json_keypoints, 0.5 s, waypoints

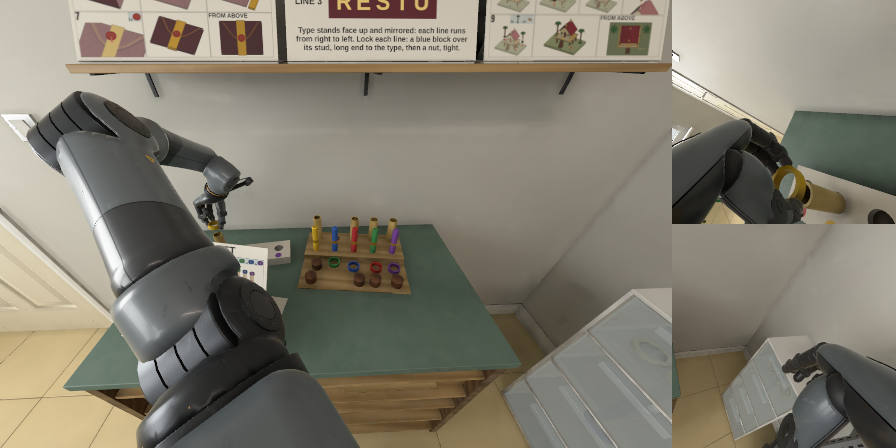R 543 -205 431, 0 0 -100, 100 0 0, 96, tips 17 -13 122, 29 106 123, 6 107 125, -18 107 121. L 157 808 176, -16 -7 -98, 40 -92 0, 35, tips 16 -21 123, 26 -73 124, 6 -73 125, -14 -43 56. Base. Head 52 37. Camera 103 69 636, 49 63 -60, 79 -62 0
{"right": {"points": [542.9, -204.8, 551.0, 484.9, -204.7, 431.0, 600.9, -204.9, 431.0], "thumb": [16.8, -12.7, 121.9], "index": [29.1, 106.0, 123.5], "middle": [5.6, 107.0, 124.6], "ring": [-18.0, 106.8, 121.1]}, "left": {"points": [176.3, 816.0, 294.1, 167.9, 782.3, 175.9, 145.9, 833.1, 176.0], "thumb": [16.4, -21.3, 123.3], "index": [25.9, -72.9, 124.2], "middle": [5.6, -73.4, 124.6], "ring": [-13.6, -43.1, 56.2]}, "base": [0.0, 0.0, 0.000], "head": [0.908, 0.647]}

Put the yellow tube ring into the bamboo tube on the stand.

{"right": {"points": [543.3, -205.0, 550.8, 485.3, -204.9, 430.8, 601.3, -205.0, 430.8]}, "left": {"points": [200.4, 828.7, 264.0, 168.8, 791.6, 152.5, 152.7, 828.8, 152.0], "thumb": [19.2, -43.9, 117.3], "index": [24.9, -61.8, 122.2], "middle": [5.6, -61.9, 121.4], "ring": [-13.3, -42.2, 56.7]}, "base": [0.1, 0.0, 0.000]}
